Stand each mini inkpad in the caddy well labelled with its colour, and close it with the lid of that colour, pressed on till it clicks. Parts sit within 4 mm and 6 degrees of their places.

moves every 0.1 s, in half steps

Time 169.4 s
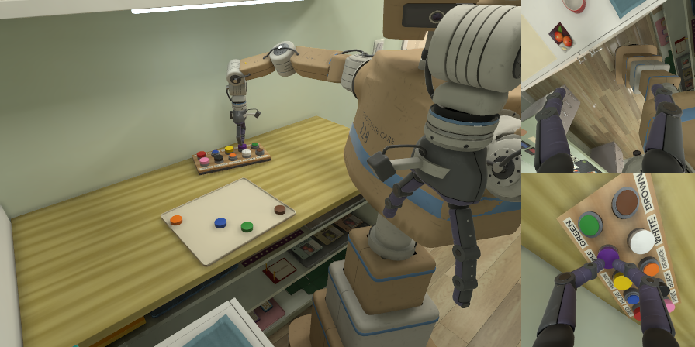C531 R475648560500600500482500402010t500487646i500514647e521559537 L549572322500600500483500598126t500575646i500426647e608497310

Rt500505500i500495500
Rt500505500i500495500
Rt500505500i500495500
R502500498i500495500
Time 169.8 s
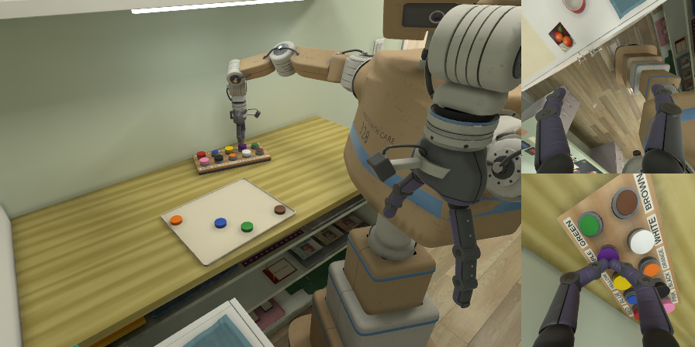C531 R475648560500600500482500402000t500494646i500508647e521559537 L549572322500600500483500598126t500575646i500426647e608497310

R502506498500502500500t500506497i500490496
R504510498t500520489i500471483
R504514498t500522487i500469480
R504518500t500517491i500475486
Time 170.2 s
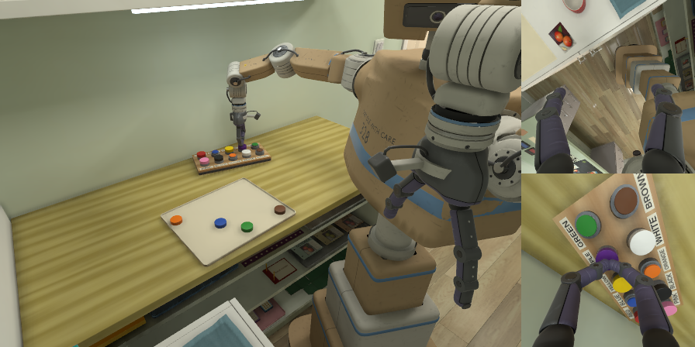C531 R475650560500600500481500402000t500496645i500506646e520560536 L549572322500600500483500598126t500575646i500426647e608497310

R504522500t500529480i500459468
R504522502t500536471i500451453
R504522502
hold
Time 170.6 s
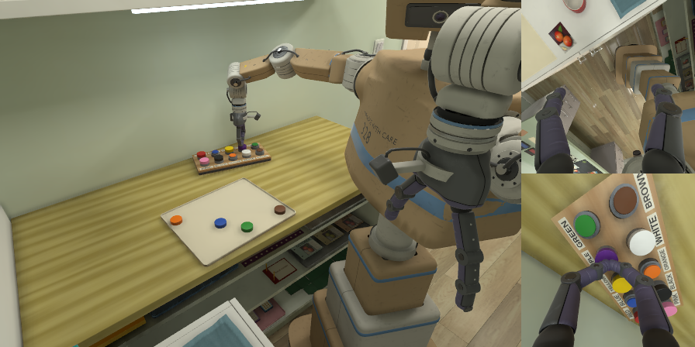C531 R475650560500600500481500402000t500497644i500506645e520561536 L549573321500600500483500598126t500575646i500426647e607497310

Ri500451454
hold
R504510502t500528480i500458466
R504496502t500503495i500485490
R504484504t500477502i500518501
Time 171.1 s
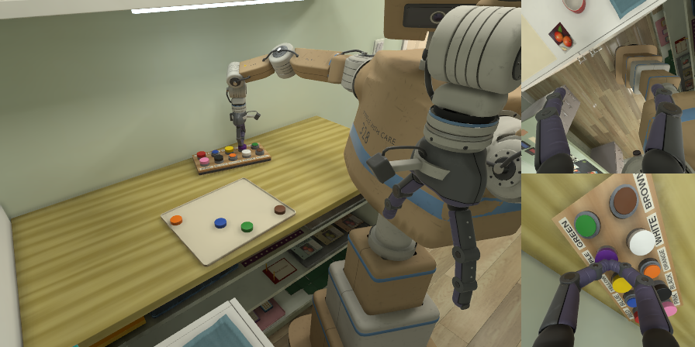C531 R475650560500600500481500402000t500496644i500505645e520560536 L549573322500600500483500598126t500575646i500426647e607497310

R504474502t500472502i500527501
R510466483500498500500i500527503
R516462462
R524468437500496498500
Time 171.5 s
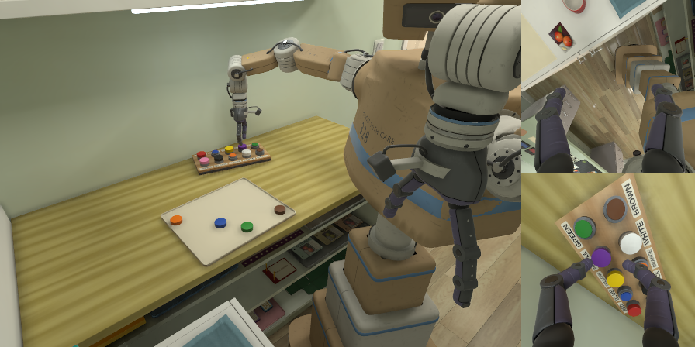C531 R477643555500600500483500402046t500468646i500531647e524556540 L549572322500600500483500598126t500575646i500426647e608497310

R532478415
R537486402498494496500
R538490398498492496500
R538494396498492496500
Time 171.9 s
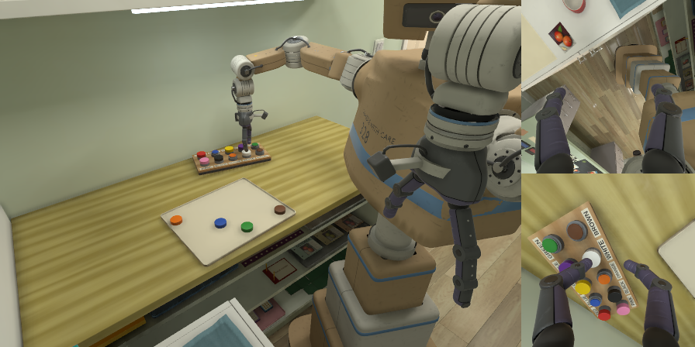C531 R483641537502600500487500401047t500468646i500532647e531555545 L549572322500600500483500598126t500575646i500426647e608497310

R540496394497494494500e491490493
R540498394497494494500e478486482
R540498392497492494500
R540498394497492494500
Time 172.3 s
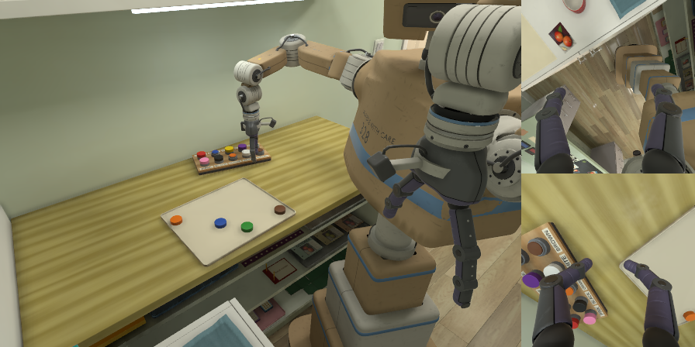C531 R492641512505600500493501400047t500468646i500532647e528553542 L549572322500600500483500598126t500575646i500426647e608497310

R540498394497494494500e458482462
R540500394497494494500e451476450
R542498393499494494500e446484443
R542500393499492494500
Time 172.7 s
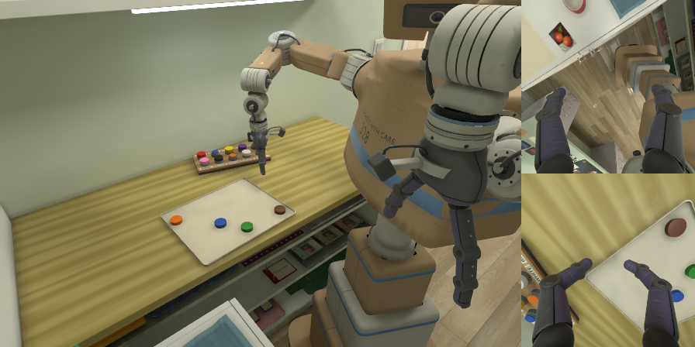C531 R500641489508600501498501400047t500468646i500532647e518549533 L549572322500600500483500598126t500575646i500426647e608497310

R540502394497492494500
R540508396497494494500
R540516398497494494500
R535526408497492494500
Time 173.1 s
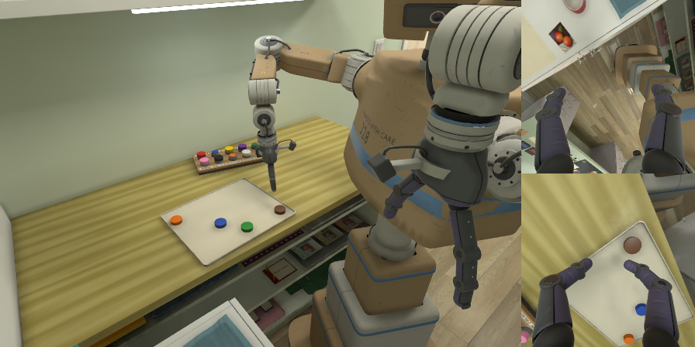C531 R508644467511599501503500400047t500468646i500532647e506550516 L549572322500600500483500598126t500575646i500426647e608497310

R529534425500492496500e466522419
R519534450500494496500
R513532471
R507524485498498498500
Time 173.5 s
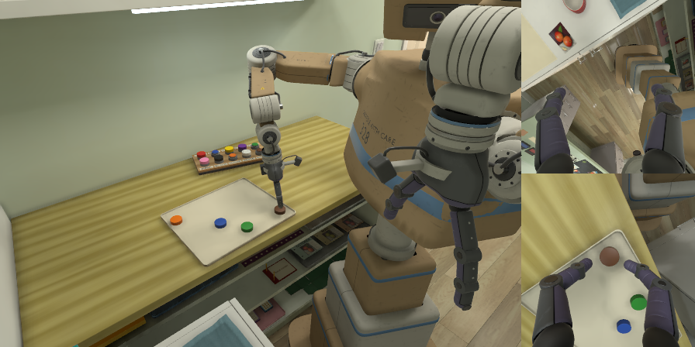C531 R511651456514599502507501400047t500468646i500532647e501556502 L549572322500600500483500598126t500575646i500426647e608498310

R504512496498498500500
R502504500
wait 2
R502498502
hold
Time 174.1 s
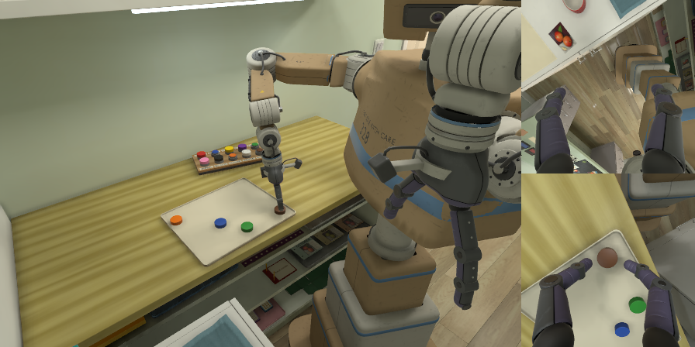C531 R511653456514599501508500400047t500468646i500532647e501557501 L549572322500600500483500598126t500575646i500426647e608498310

R502498504
R503500506
hold
hold
hold
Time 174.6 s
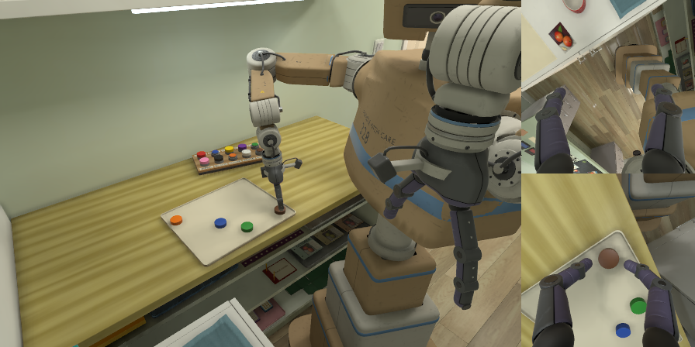C531 R511653457514599501508500400047t500468646i500532647e501557502 L549572322500600500483500598126t500575646i500426647e608498310

R500518502
R500536500t500505500i500495500
R500532500
R502518500t500505500i500495500
